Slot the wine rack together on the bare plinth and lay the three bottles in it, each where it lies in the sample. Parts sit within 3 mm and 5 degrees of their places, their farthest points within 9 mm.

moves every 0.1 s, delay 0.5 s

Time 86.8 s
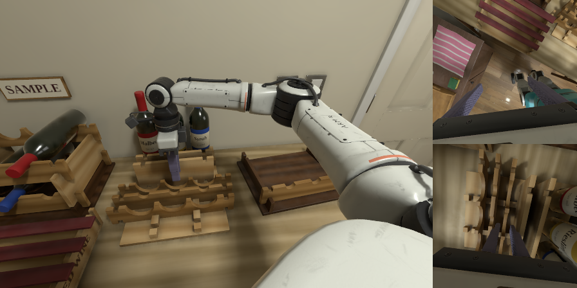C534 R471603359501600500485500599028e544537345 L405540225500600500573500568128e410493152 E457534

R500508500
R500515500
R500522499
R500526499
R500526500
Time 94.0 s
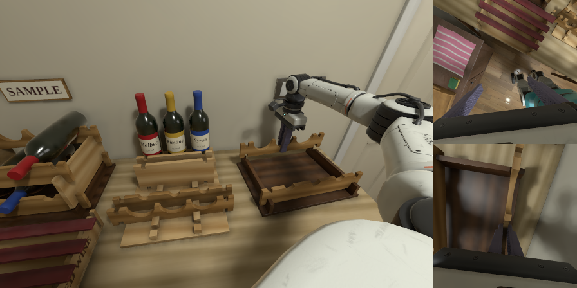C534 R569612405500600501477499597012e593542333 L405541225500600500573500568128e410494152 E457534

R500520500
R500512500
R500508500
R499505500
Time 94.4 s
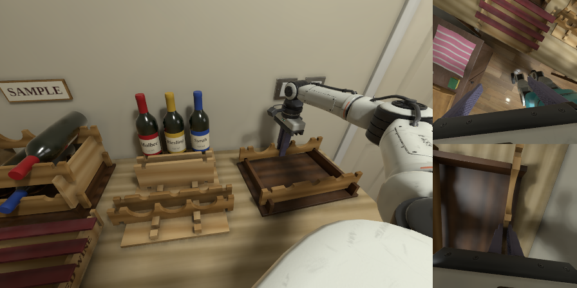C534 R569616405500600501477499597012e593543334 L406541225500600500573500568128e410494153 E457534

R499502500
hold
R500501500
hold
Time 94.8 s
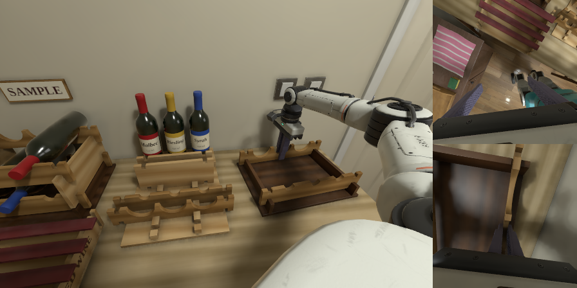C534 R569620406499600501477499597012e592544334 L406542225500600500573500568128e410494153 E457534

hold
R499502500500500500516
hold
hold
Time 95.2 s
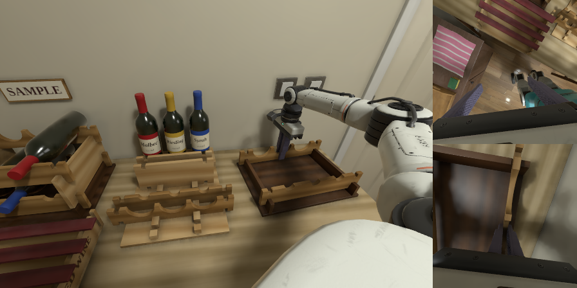C534 R569620405499600501477499597012e592544333 L405541225500600500573500568128e410494152 E457534

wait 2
R500499500
R500497500
R500494500
R500487500
R500478500
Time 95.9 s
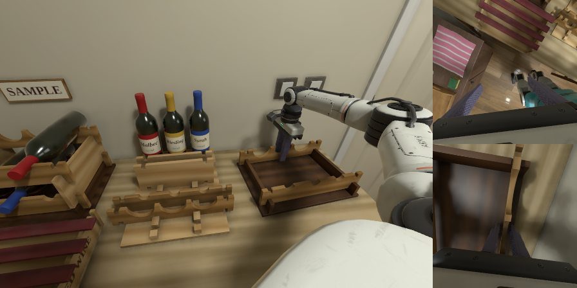C534 R569621405499600501477499597028e592544333 L405541225500600500573500568128e410494152 E457534

R498472499501498500500
R492470497503496500500
R484472493506492500500
R475477489509487500500
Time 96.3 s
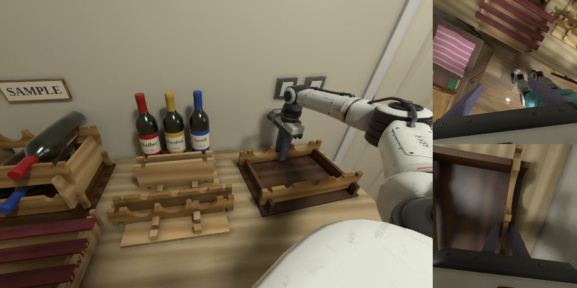C534 R569620405499600501477499597028e592544333 L405541225500600500573500568128e410494152 E457534

R468482486512482499540
R462486485514480499540
R459488483515479498540
R458488482515478497540
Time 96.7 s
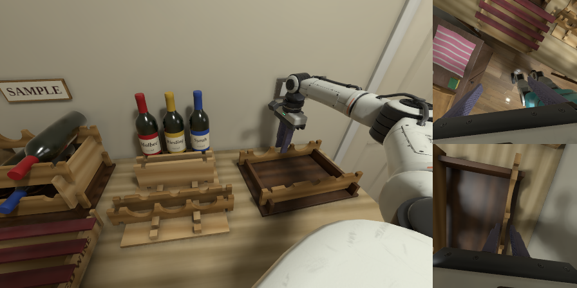C534 R568610405499600502475497597028e594542332 L405541225500600500573500568128e410494152 E457534

R458487482515479496526
R458487483516479494500
R458488484516480493500
R458489486516481492500
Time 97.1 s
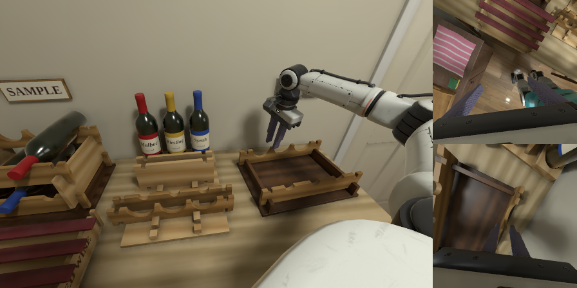C534 R554600399498598521451480585038e602540326 L405541225500600500573500568128e410494152 E457534

R458491490516481490500
R459494495516482489500
R459496498517483489500e474504520
R458497500517484488500e470502521
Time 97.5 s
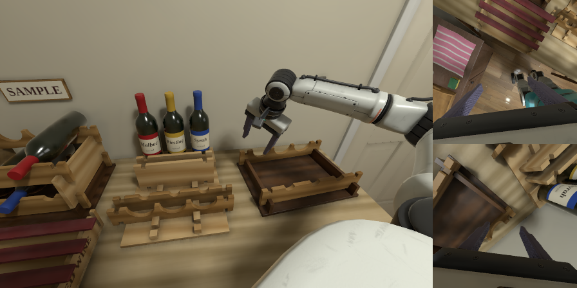C534 R536594391494590543426467558086e604540324 L405541225500600500573500568128e410494152 E457534

R458496503517485487500e464504521
R458497507517486486500e463509519
R462498511516488487500e466510515
R469499513513490489500e469505511
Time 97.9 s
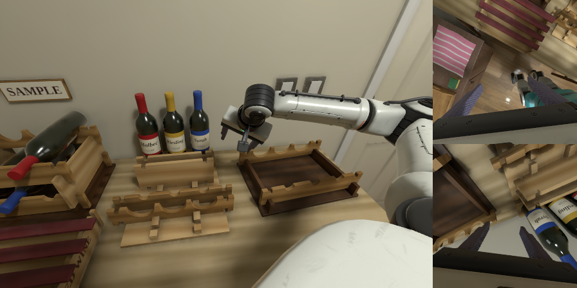C534 R517590387491578562409469526086e597542330 L405541225500600500573500568128e410494152 E457534

R478500512509493492500e478503507
R487500510506496496500
R494500506503498498500
R498501502
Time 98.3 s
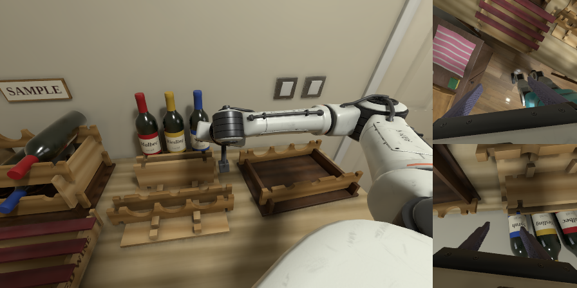C534 R499588388489561578401485498086e581544339 L406541225500600500573500568128e410494152 E457534

hold
hold
hold
R500502503
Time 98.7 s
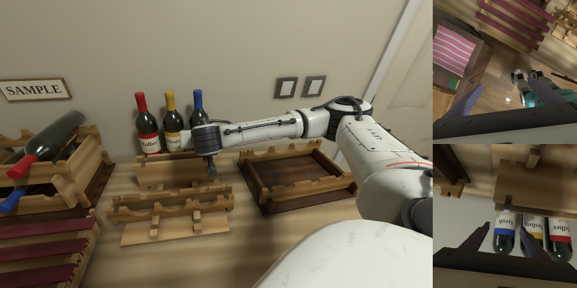C534 R489587393487550585401499486086e572545342 L406541225500600500573500568128e410493152 E457534

R500504506
R498507512
R497510518
R497512521
R497512521
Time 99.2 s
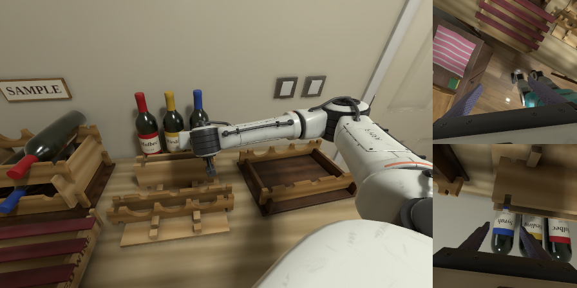C534 R488588393487550586401500485086e571545343 L405541225500600500573500568128e410493152 E457534

R497511518
R498509515
R499506511
R499503506
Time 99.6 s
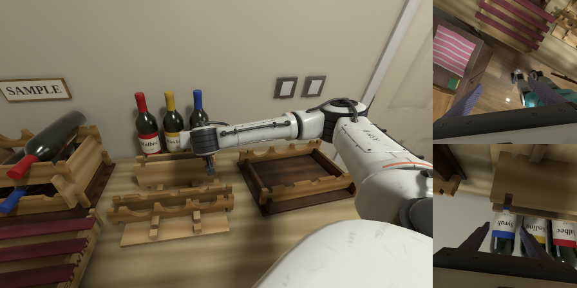C534 R487591399487550586401500485086e570546343 L405541225500600500573500568128e410493152 E457534

hold
hold
R500500500500500500460
R500500500500500500460
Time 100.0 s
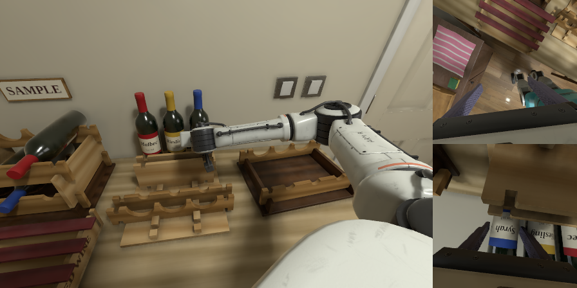C534 R486595406487550586401500485086e568548343 L405541225500600500573500568128e410493152 E457534

R500500500500500500460
R500500500500500500460
R500500500500500500490
R500500500500500500490
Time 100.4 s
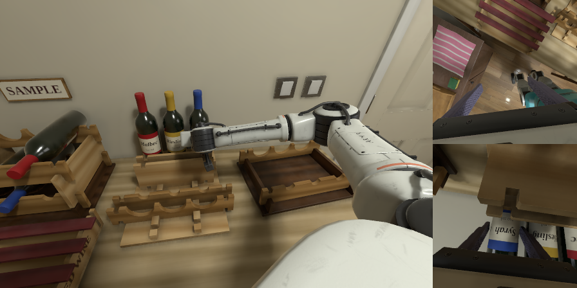C534 R486596408487550586401500485086e568548343 L405541225500600500573500568128e410493152 E457534

R500500500500500500490
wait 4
R499497501
R498493502
R498485502
R499477501
R499471500
R500471497
R500477498
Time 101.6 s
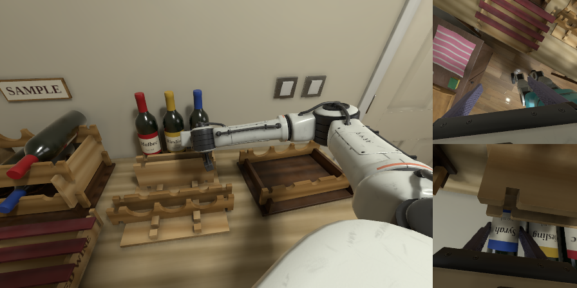C534 R486596408487550586401500485075e568548343 L405541225500600500573500568128e410493152 E457534

R500485499
R501493499502500500500
R500494499
hold
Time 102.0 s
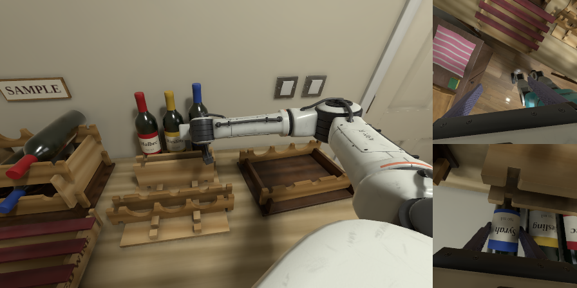C534 R485590409487551585401500485075e568546343 L405541225500600500573500568128e410493152 E457534

hold
R500496499
hold
R500495498
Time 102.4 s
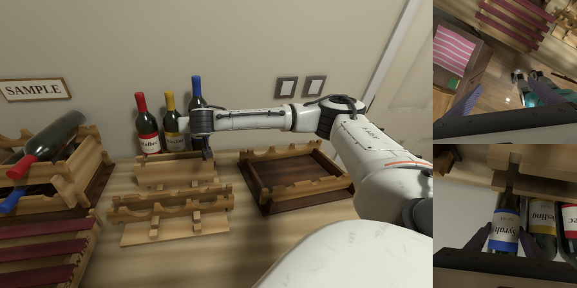C534 R485585408487551585401500485075e569545343 L405541225500600500573500568128e410493152 E457534

hold
R500495498
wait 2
R501494499501500501500
R502492499500501502500
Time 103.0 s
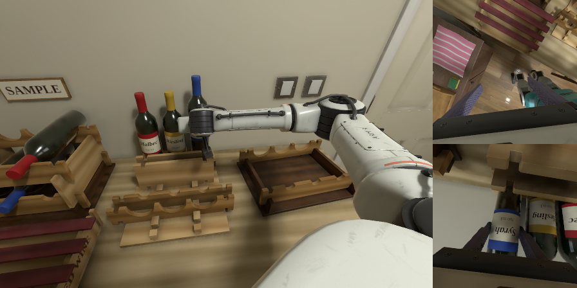C534 R485585408487550586401500485075e569545343 L406541225500600500573500568128e410493152 E457534

R505491499499504506500
R508491499498506510500
R513494499496508514500
R516496499495511517500
R519497499495512518500
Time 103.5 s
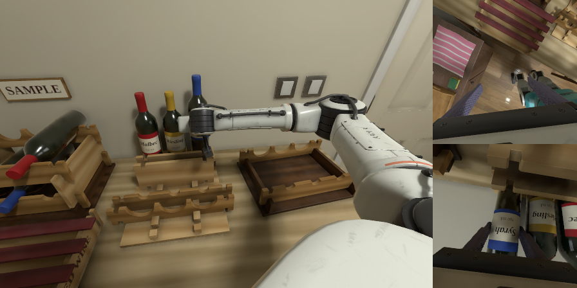C534 R486584408487550586401499485075e569544343 L406541225500600500573500568128e410493152 E457534

R521498497494512518500
R524499496494513518500
R524499495494513519500
R524501494494514518500e522496490
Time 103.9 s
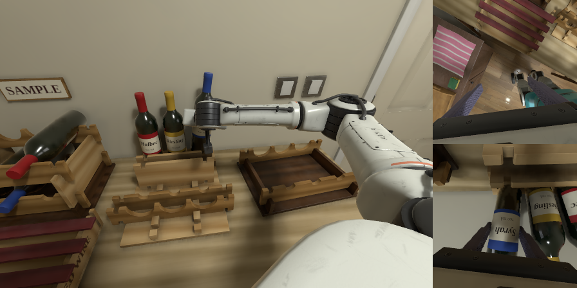C534 R490582409487553584402482496075e572544342 L406541225500600500573500568128e410493152 E457534

R524500494494514517500e520494490
R524500494494514517500
R525500494494514517500
R525500494494515517500
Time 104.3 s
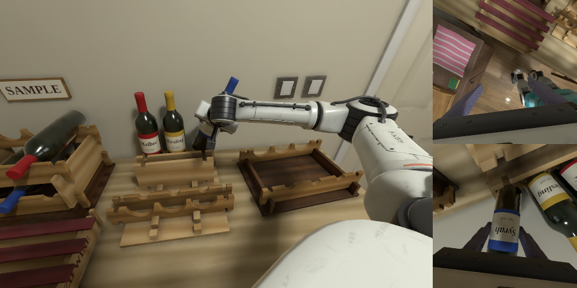C534 R499583408487558580412455518075e581545339 L405541225500600500573500568128e410493152 E457534

R525500494494515517500
R524500494494515517500
R525499494494515516500
R524500494494516516500
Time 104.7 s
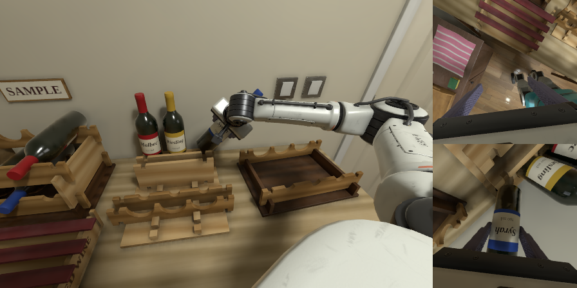C534 R509586406487562577430439538075e590544334 L405541225500600500573500568128e410494152 E457534

R525500494493516516500
R524500494493516516500
R524499494494516515500
R523499493494517515500
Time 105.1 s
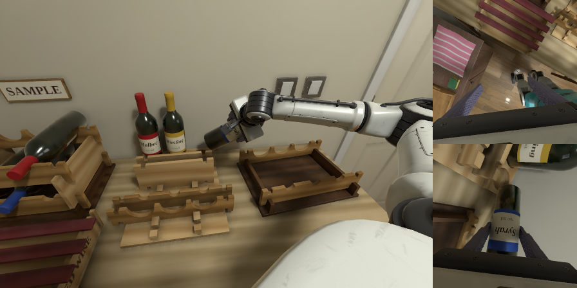C534 R521588404487567573464429560075e599542328 L405541225500600500573500568128e410494152 E457534

R524499493494517514500
R523499493494517514500
R523500493494517514500
R523500493494517514500
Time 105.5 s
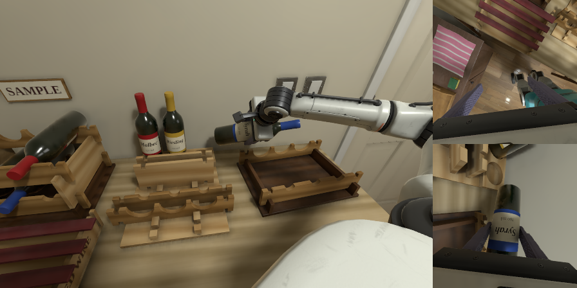C534 R532589402487572568498431573075e606539322 L405541225500600500573500568128e410494152 E457534

R523499493493518514500
R523499493493518514500e509500486
R523499493494518513500e509503486
R523499493494518513500e508502486
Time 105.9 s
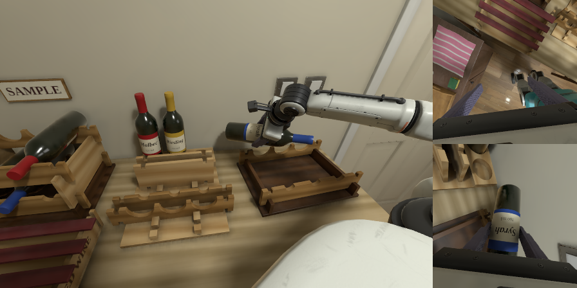C534 R542591400488576564532442575075e612537315 L405541225500600500573500568128e410494152 E457534

R523499493494518513500e507497486
R523499493494518512500e507497486
R523499493494519512500e505500489
R522499494495519511500
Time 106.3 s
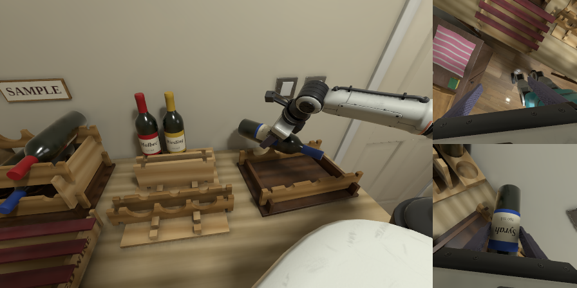C534 R552592397488580558563461567075e616536309 L405541225500600500573500568128e410494152 E457534

R521501494495517510500
R516503494496514509500
R512504496497510506500
R506503497499505503500
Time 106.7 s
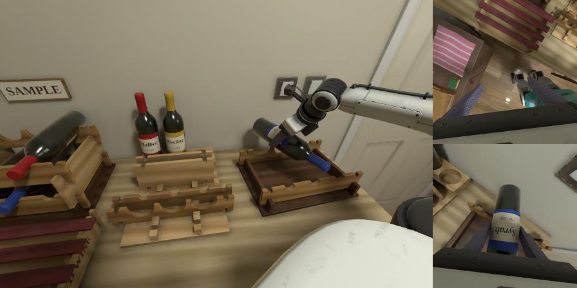C534 R562594395488584553585481549075e619536303 L405541225500600500573500568128e410494152 E457534

R503502498500502501500
hold
hold
hold
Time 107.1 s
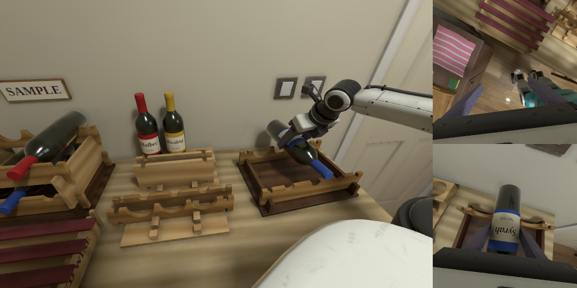C534 R571596393488586549596498527075e621536298 L405541225500600500573500568128e410494152 E457534

R499498498501501500500
R499501498
R500505498500501500500
R500508499
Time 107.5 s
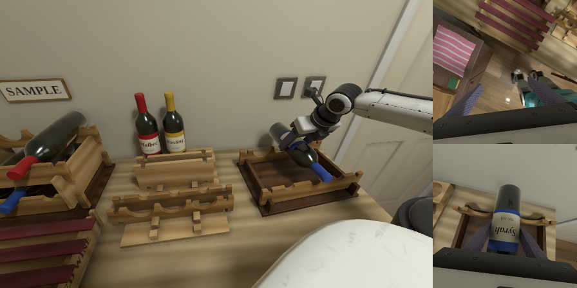C534 R572599393488587548597500524075e622536298 L405541225500600500573500568128e410494152 E457534

R500510499
R500510498
R500507498
R500504499
R499501499
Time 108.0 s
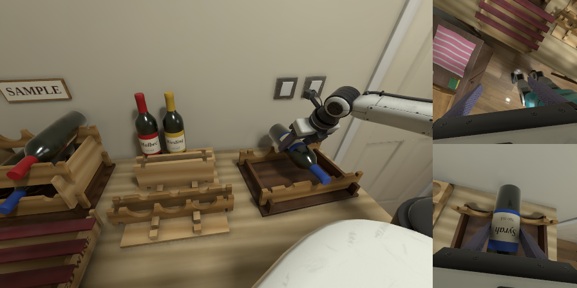C534 R572601393489587548597500523075e622536298 L405541225500600500573500568128e410494152 E457534

R500499498
hold
hold
hold
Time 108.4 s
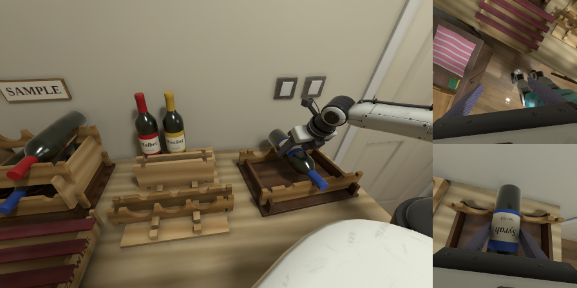C534 R572607393489587548597500522075e621536299 L405541225500600500573500568128e410494152 E457534

hold
R500500500500501500510
R500500500500501500505
hold
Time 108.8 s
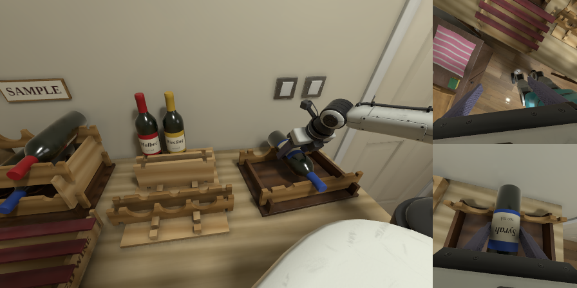C534 R572608393489587548597500523075e621536299 L405541225500600500573500568128e410494152 E457534

hold
hold
hold
R501500499
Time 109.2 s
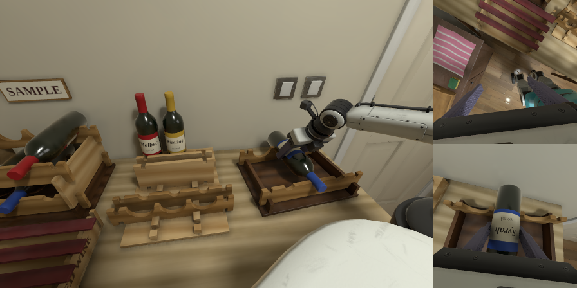C534 R572609393489587548597500523075e621536300 L405541225500600500573500568128e410494152 E457534

R501496499
R500491499500499500500
R498484499500498499500
R496479499501495498500e501503498
R492478499503490495500
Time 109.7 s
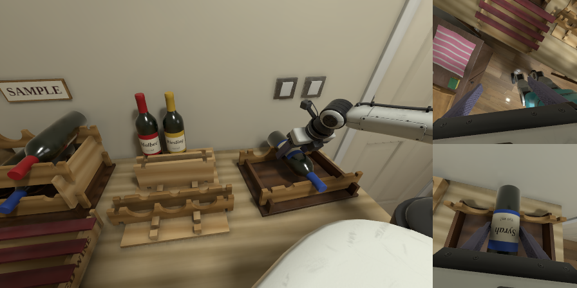C534 R572608393489587549598500522080e621536300 L405541225500600500573500568128e410494152 E457534

R488479498505486492500
R484483497506482488500
R481487497507479486505
R477490496508477486500
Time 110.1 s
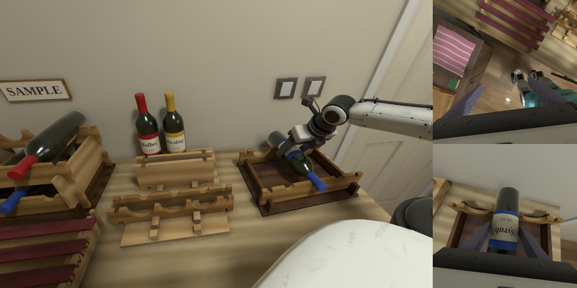C534 R572604393489587549597499523080e621535299 L405541225500600500573500568128e410494152 E457534

R472491495508477486500
R467492494508478485500
R463493493508479485500
R461493492507479484500
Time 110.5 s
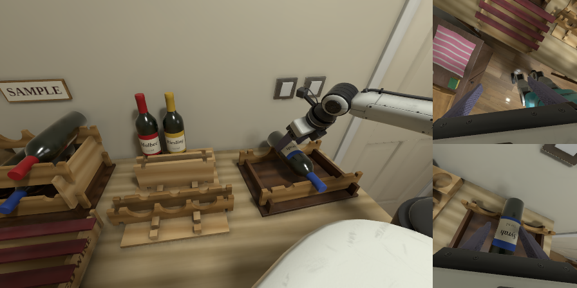C534 R567595392489585552590486542080e622536299 L405542225500600500573500568128e410494152 E457534

R460493492507479484500
R459494492508479484500
R459494492508479483500
R460493492508480483500
